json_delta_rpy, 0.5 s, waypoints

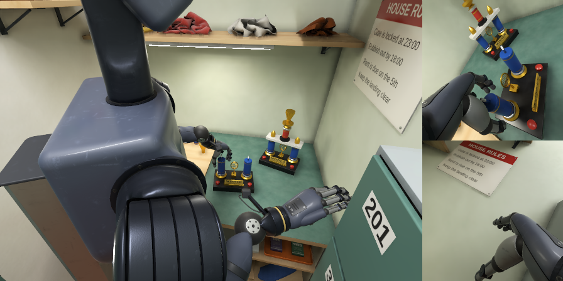R 469 -83 1138, 84 -2 -54, 54 -2 84, 96, tips 15 -12 123, 21 106 124, 4 106 125, -13 107 122, -28 104 102. L 363 427 923, 1 0 -100, -94 -35 -1, 68, tips 14 -5 124, 24 -88 125, 6 -88 125, -10 -41 66, -21 -40 59. Base. Camera 78 -361 1602, 24 80 -55, 96 -29 -1

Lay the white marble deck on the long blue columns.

{"right": {"position": {"x": -0.1, "y": 0.1, "z": 0.0}, "thumb": {"thumb_x": 0.0, "thumb_y": 0.1, "thumb_z": 0.0}, "index": {"index_x": 0.0, "index_y": -0.1, "index_z": 0.0}, "middle": {"middle_x": 0.0, "middle_y": -0.1, "middle_z": 0.0}, "ring": {"ring_x": 0.0, "ring_y": -0.1, "ring_z": 0.0}, "little": {"little_x": 0.0, "little_y": -0.1, "little_z": 0.0}}, "left": {"position": {"x": -5.2, "y": 5.7, "z": 24.1}, "rotation": {"roll": 0.0, "pitch": 0.0, "yaw": 2.5}, "thumb": {"thumb_x": 0.1, "thumb_y": 0.3, "thumb_z": 0.0}, "index": {"index_x": -0.1, "index_y": 0.2, "index_z": -0.1}, "middle": {"middle_x": 0.0, "middle_y": -0.4, "middle_z": 0.0}, "ring": {"ring_x": 0.0, "ring_y": 0.0, "ring_z": 0.3}, "little": {"little_x": 0.4, "little_y": -0.1, "little_z": 0.4}}, "base": {"forward": 0.0, "left": 0.1, "turn_left": 0.0}}
